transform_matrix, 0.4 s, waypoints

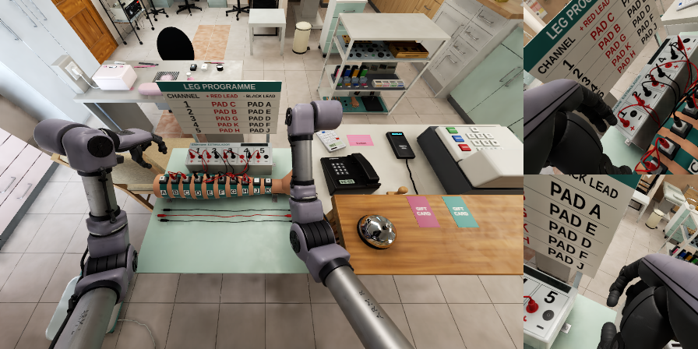R 677 -110 1071, -5 21 -98, 100 -4 -6, 9, tips 16 29 108, 22 63 109, 5 43 74, -11 40 66, -27 38 59. L 566 357 1102, -1 0 -100, -92 39 1, 52, tips 15 -14 124, 24 -81 126, 5 -82 125, -11 -40 66, -27 -37 59. Base. Head 0 60. Camera 227 0 1579, 50 0 -87, 0 -100 0
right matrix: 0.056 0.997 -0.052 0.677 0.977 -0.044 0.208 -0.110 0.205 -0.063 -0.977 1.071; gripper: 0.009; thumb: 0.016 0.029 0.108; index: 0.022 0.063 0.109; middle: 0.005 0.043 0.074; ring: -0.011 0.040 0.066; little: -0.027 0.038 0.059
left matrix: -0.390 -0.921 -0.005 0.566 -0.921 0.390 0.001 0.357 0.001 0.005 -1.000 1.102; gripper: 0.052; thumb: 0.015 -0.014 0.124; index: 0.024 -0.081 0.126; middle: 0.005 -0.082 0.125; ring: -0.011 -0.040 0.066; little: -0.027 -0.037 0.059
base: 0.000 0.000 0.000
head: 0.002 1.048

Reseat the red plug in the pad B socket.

right thumb: 0.016 0.030 0.108
left gripper: 0.033; thumb: 0.015 -0.022 0.124; index: 0.023 -0.070 0.126; middle: 0.005 -0.071 0.125; ring: -0.012 -0.040 0.065
head: 0.005 1.048
